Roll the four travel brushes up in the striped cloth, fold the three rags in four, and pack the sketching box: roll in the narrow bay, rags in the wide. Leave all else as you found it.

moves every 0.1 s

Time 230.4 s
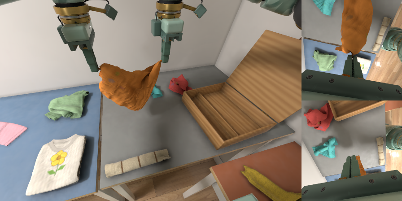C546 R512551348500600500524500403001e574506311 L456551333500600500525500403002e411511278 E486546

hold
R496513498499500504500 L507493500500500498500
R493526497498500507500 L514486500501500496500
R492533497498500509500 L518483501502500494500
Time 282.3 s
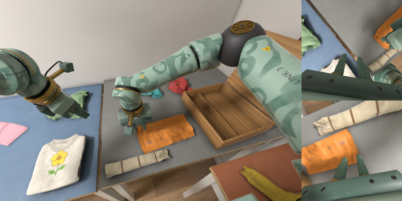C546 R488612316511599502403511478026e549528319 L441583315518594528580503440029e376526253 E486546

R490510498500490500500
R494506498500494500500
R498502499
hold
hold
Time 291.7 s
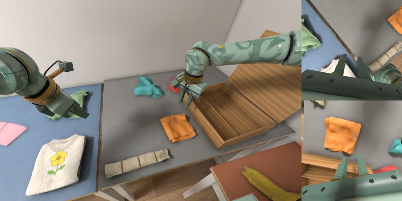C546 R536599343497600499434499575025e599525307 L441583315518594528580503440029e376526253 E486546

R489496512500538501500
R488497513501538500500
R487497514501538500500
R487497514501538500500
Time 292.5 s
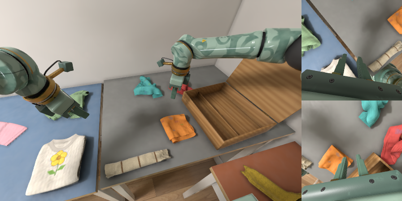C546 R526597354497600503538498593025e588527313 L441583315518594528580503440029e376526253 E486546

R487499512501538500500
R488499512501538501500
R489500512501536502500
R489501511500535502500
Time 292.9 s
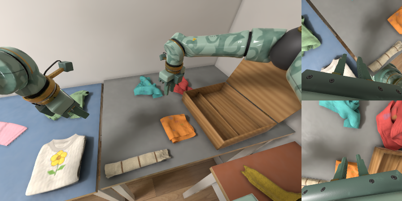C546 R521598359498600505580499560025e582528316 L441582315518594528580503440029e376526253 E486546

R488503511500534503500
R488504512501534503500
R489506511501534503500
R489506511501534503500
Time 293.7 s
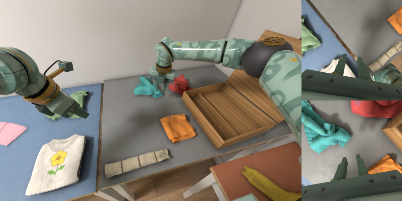C546 R511603368497600508594506467025e571536319 L441583315518594528580503440029e376526253 E486546

R491508509501534502500
R492508508501533503500
R494509508501528503500
R494510507500523502500
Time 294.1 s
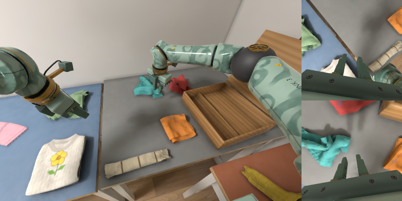C546 R508607372497599510570509429025e565540320 L441582315518594528580503440029e376526253 E486546

R494511506500520502500
R494511506500519502500
R495512506500520502500
R496511505500518502500
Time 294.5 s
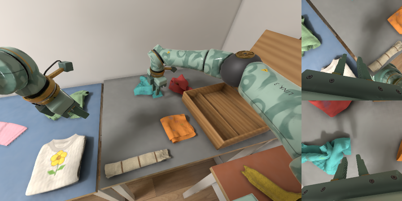C546 R506612375498599510547510412025e560544320 L441583315518594528580503440029e376526253 E486546

R498507503500511501500
R499502501
R500500500500501500500
hold
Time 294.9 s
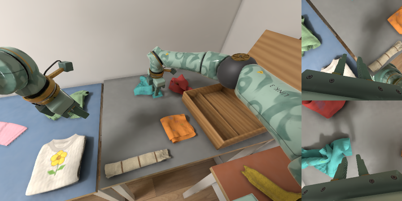C546 R505614376498599510541510409025e558546320 L441582315518594528580503440029e376526253 E486546

hold
R499507500499503500500
R498514500498506500500
R497518500498507500500
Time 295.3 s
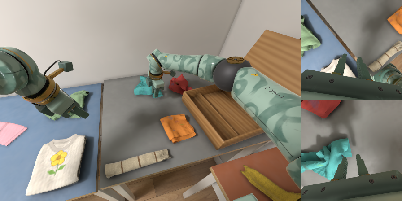C546 R505618376498600508536509407025e556548320 L441583315518594528580503440029e376526253 E486546

R498517501498507500500
R499516500499505500500
R500514500
R500511500
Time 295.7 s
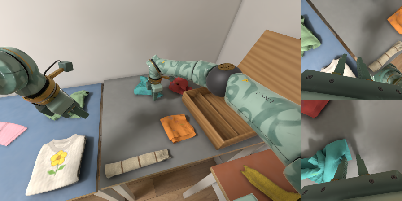C546 R504624376499600507530507405025e552552319 L441583315518594528580503440029e376526253 E486546

R500506500500500500497
R500502500
R500502501500500500496
R499502502
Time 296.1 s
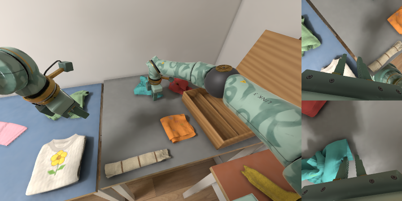C546 R504625377499600507530507405019e551553319 L441582315518594529580503440029e376526253 E486546

R499502503500500500495
R499502504501500500500
R499502503501500500496
R499502503
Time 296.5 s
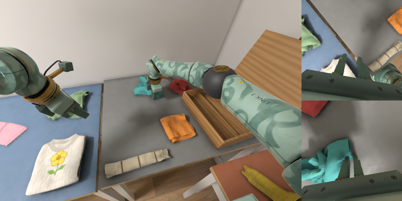C546 R504625377499600507530507405011e549553319 L441583315518594528580503440029e376526253 E486546

R499502503500500500497
R499502503
R499502502
R500502502
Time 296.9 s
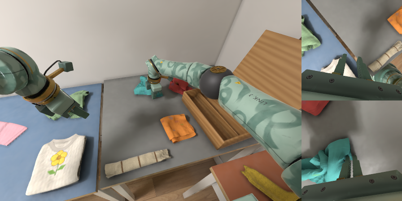C546 R503625379499600507530507405007e547554319 L441583315518594528580503440029e376526253 E486546

R500502502
hold
hold
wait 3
R501496498
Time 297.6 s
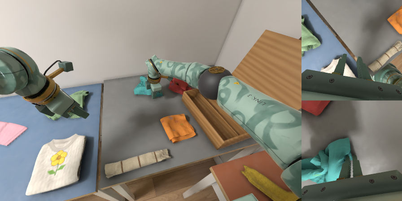C546 R503625379499600507530507405007e546554318 L441582315518594529580503440029e376526253 E486546

R501492497
R502491493500500500495
R503493489
R505495487
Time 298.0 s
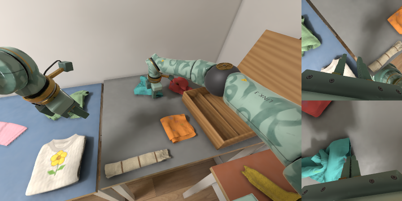C546 R504622376499600507530507405002e552551319 L441582315518594528580503440029e376526253 E486546

R505496488500500501500
R503497491
R501498496500500500500
hold
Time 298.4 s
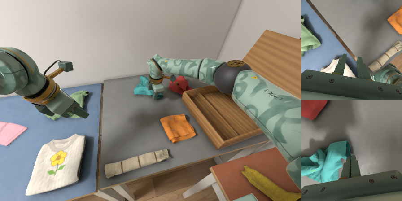C546 R505621373498600507530507405002e557550320 L441582315518594528580503440029e376526253 E486546

hold
hold
hold
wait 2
R499499488499498500500
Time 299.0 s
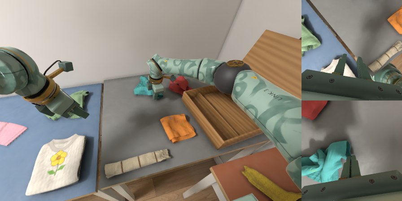C546 R505621373499600507530507405002e557550320 L441583315518594528580503440029e376526253 E486546

R499497476498496500500
R499496471498496499500
R498497471497496499500
R496498472497496500500
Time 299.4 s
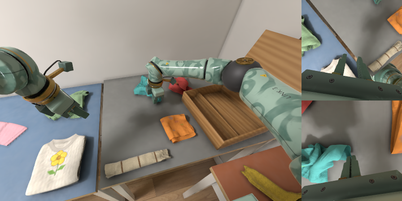C546 R504620362499600505536505407002e563548320 L441582315518594528580503440029e376526253 E486546

R496498474498497500500
R496498475499497500500
R496499475499497499500e504495500
R495499476498497500500e503495500
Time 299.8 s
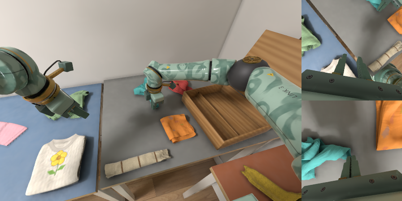C546 R503620352500600503540503408002e567547320 L441583315518594528580503440029e376526253 E486546

R495499477498497500500
R495499478498497500500
R494499480499497499500
R496499487
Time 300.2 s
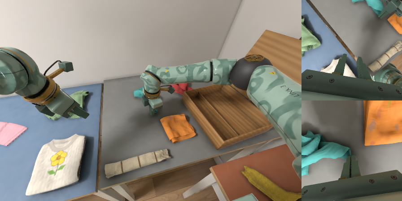C546 R501620343500600501543501410002e567546320 L441583315518594528580503440029e376526253 E486546

R498499495499499500500
hold
hold
hold
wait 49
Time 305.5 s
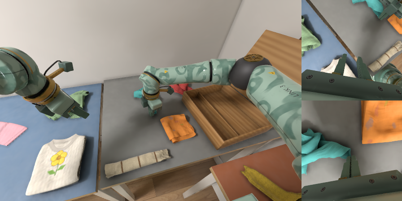C546 R500620342500600500544500410002e567546320 L441583315518594528580503440029e376526253 E486546

R498500490501498500500 L503502506500505503500
R495500481501496500500 L505505512500510505500
R493499476500495500500 L506507516500513506500
R494499477499495500500 L506507516500513506500
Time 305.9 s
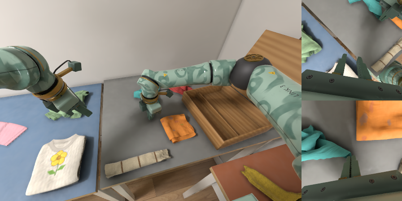C546 R498620336500600501548501412002e567546320 L443584319516595526572507431029e379527258 E486546

R494499478499495500500 L507508515500513507500
R495500478500495500500 L507508515500513507497
R496500479500496500500 L507509515500513506500
R497499479500496500500 L507509515499514504500
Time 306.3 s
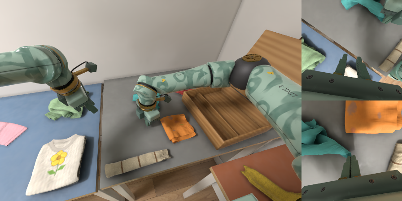C546 R496620327500600501554501416001e566546320 L446588326511597523556513418026e385528266 E486546

R498499479499496500500 L507510515499514504500
R498499480499496500500 L508511516499514504500
R498500481500497500500 L509512516499513505500
R499500485500498500500 L507509512499510504500
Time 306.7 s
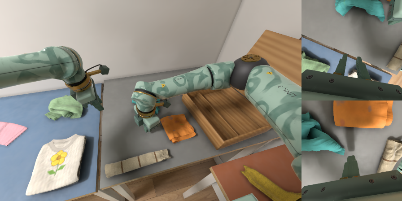C546 R495620319500600501558500419000e565546320 L449593333509598518538514408026e392532272 E486546

R500500492500499500500 L503504505500505502500
hold
hold
R499499505500506500511 L500499500500500500500
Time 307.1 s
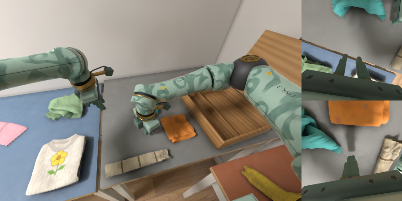C546 R495620317500600501559500419000e565547320 L450594334508598518533514407026e394533274 E486546

R499499511501511501522
R498498515501514501500
R498498515501514501500 L500500499
R498500512501513500500
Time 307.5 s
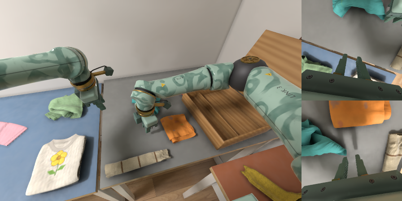C546 R494620322499600501544502410022e565547320 L450594334508598518533514407026e394533274 E486546

R499502510501512500504
R499503509501511500500
R499504508501510501500
R499505505500506501500
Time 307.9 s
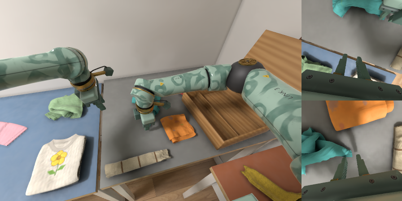C546 R494621326500600503529503404026e565549320 L450594334508598518533514407026e394533274 E486546

R500507502
R500508500
R500509499
R500508499
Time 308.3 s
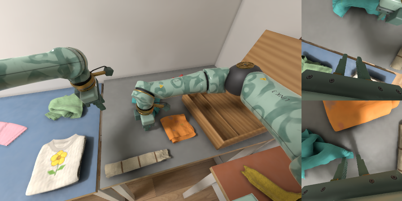C546 R494624327499600502527502404026e565552319 L450594334508598518533514407026e394533274 E486546

R500507499500500500496
R500504500
R500503501500500500496
hold
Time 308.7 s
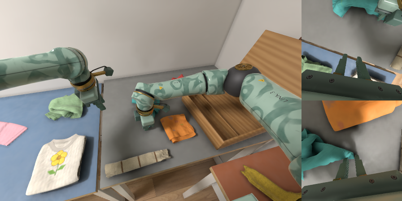C546 R494626328499600503527503404018e564552320 L449594334508598518533514407026e394533274 E486546

R500503501500500500496
R500503502
R500503502499500500496
R500503503
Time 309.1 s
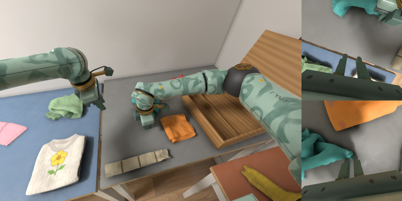C546 R493626328499600503527503404011e564552320 L450594334508598518533514407026e394533274 E486546

R500503502500500500497
R500503503
hold
R500503502
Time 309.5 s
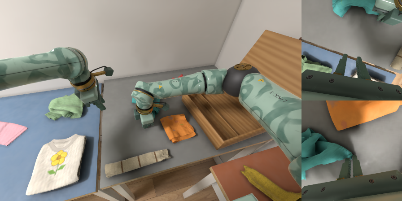C546 R493625329499600503527503404008e564552320 L450594334508598518533514407026e394533274 E486546

R500503502
hold
hold
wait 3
R501498500
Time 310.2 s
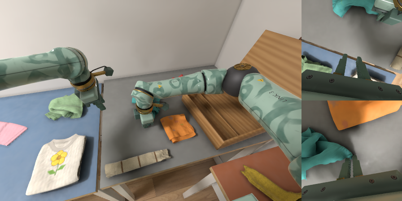C546 R493625330499600503527503404008e563552320 L449594334508598518533514407026e394533274 E486546

R501492499
R501489498500500500495
R501488495
R501490494500500500495
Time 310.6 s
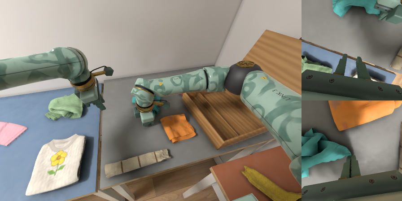C546 R493622329499600503526503404002e564550320 L450594334509598518533514407026e394533274 E486546

R501491495
R501494497
R501497498
hold
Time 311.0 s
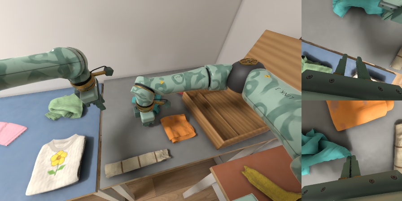C546 R494619327499600503527503404002e565549320 L449594334509598518533514407026e394533274 E486546

hold
R501499496500498500500 L506503506499503501500
R502499493500495499500 L511506512499506501500
R503499491499494499500 L514509516499508501500
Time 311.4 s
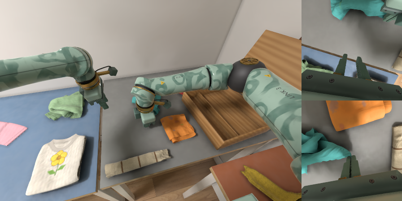C546 R494619326500600503531503405002e565548320 L452596338508598516528513405026e397534276 E486546

R502499490499494500500 L514510516499508502500
R501499490500495500500 L515510515498508502500
R502499490500494500500 L515510514499508502500
R502500489499493501500 L515511514499508501500
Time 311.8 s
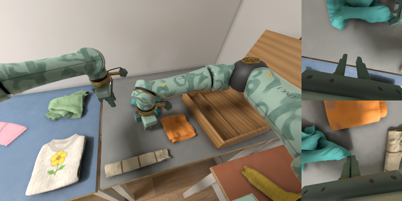C546 R495619322499600502539502408002e566548320 L458600344507599512516511402026e406538282 E486546

R502500489499491502500 L515512514500508500500
R502500488499490502500 L516514514500508500500
R502499488499490502500 L516515514500508501500
R502499488498491502500 L516515514500508501500
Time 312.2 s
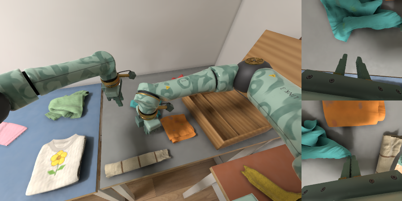C546 R496619317496600500551502414002e568548319 L465607350508599510504510401026e416543286 E486546

R502499489498491502500 L516514513500507500500
R501500493 L510509508500504500500
hold
R500499499
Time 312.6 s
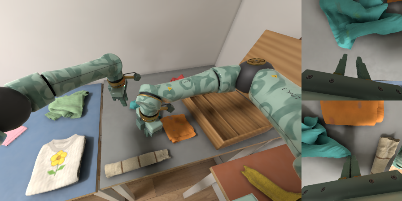C546 R496619315495600498556502417002e570549319 L468610353508599509499509400026e424547288 E486546

R500499499
L501501500500501500500
L504506501499505502500
R500500500500499500500 L506512503498509503500
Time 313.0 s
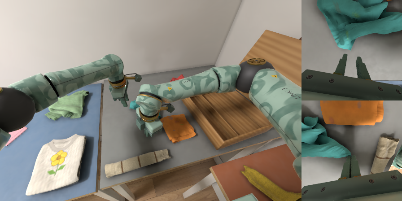C546 R496619315495600499556502417002e570549319 L469612354507599508494508401026e425548289 E486546

L508516503498510504500
L508516504498511504500
R500499499 L508516504498511504500
L507515504499510504500
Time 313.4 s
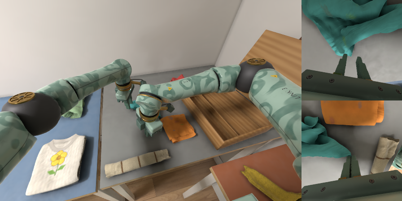C546 R496619315495600498557501418002e570549319 L472619356503600503479504402026e437552290 E486546

L505514502500506503500
L502511500
L500510499
L500509499500500500500
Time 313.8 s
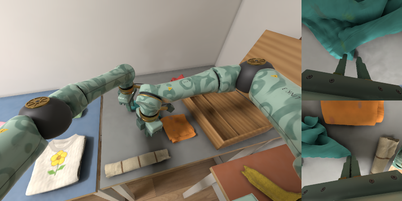C546 R496619315495600498557501418002e570549319 L473624356501600503475504403026e443555289 E486546

L500508500
L500506500500500500496
L500504501
L500502501500500500496
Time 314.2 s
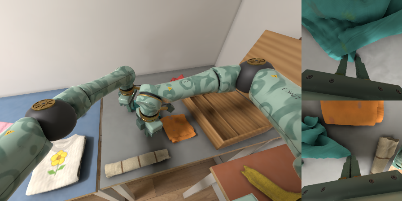C546 R496619315495600498557502418002e570549319 L473626357501600504475504403018e445557289 E486546

L501502501
L501502502500500500496
hold
L500502501500500500496
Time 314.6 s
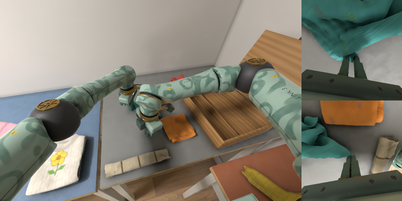C546 R496619315495600498557502418002e570549319 L473626357501600504475504403011e447557289 E486546

L501502502
L501502502500500500497
L501502502
L500502502500500500495
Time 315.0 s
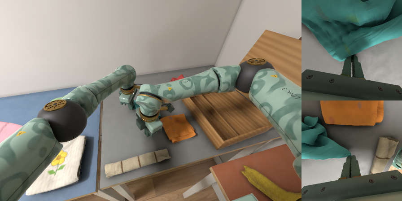C546 R496619315495600498557502418002e570549319 L474626358501600504475504403002e451557289 E486546

L500502501
hold
L500502500
hold
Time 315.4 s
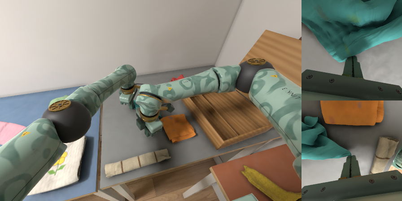C546 R496619315495600498557502418002e570549319 L474626359501600504475504403002e454557288 E486546

hold
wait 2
L500497500
L500492500
L499487499
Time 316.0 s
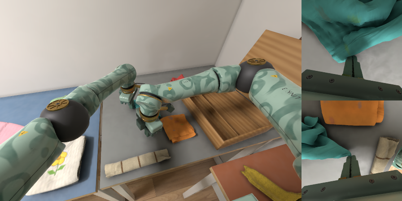C546 R496619314495600498557501418002e570549319 L474624358501600504475504403002e452556288 E486546

L499486496
L499485495
L499487495
L499492496
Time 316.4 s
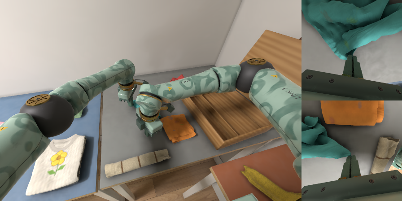C546 R496619315495600498557502418002e570548319 L473619357501600504475504403002e443553290 E486546

L500497498
hold
hold
R502493503501493500500 L497493499
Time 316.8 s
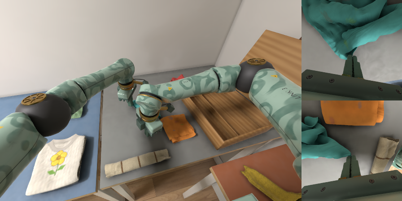C546 R496619315495600498557501418002e570549319 L473618357501600504475504403002e443553290 E486546

R504486505501485499500 L494487499499500500500
R504483507501482499500 L492484498
R504484507501482499500 L492485498499499501500e491489501
R505483507501482499500 L492485498e491488501
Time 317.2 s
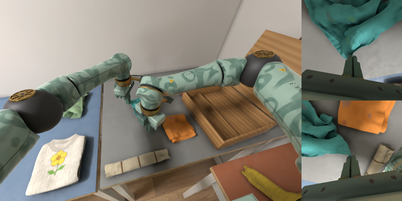C546 R498613317496600499574502433002e571543319 L471612356501600503475503403002e439550290 E486546

R505483506501481499500 L492484498499500500500
R504483506501481499500 L492483497499500500500
R503483506501482499500 L492483497498499500500
R503482506501482499500 L492483498
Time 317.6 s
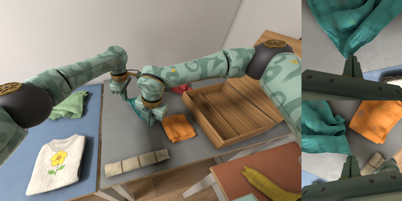C546 R500606320498600499589502455002e572536319 L467606356500600501476501403002e435546290 E486546

R504482506501481499500 L492483498
R503482506501481499500 L492483497
R503482506501482499500 L492483497499500500500
R503482506500482499500 L491482496499498501500
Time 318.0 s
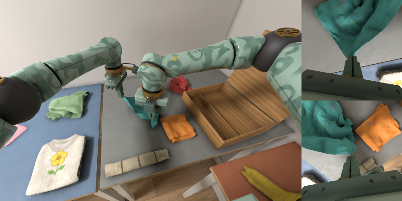C546 R501599323499600500598501480002e573530319 L464599355500600500476501403002e431542290 E486546

R503482506500482499500 L491482495499497501500
R503481506500482500500 L491481494500496500500
R503481506500481500500 L492481493500496500500
R503480506500481500500 L491480492500496500500
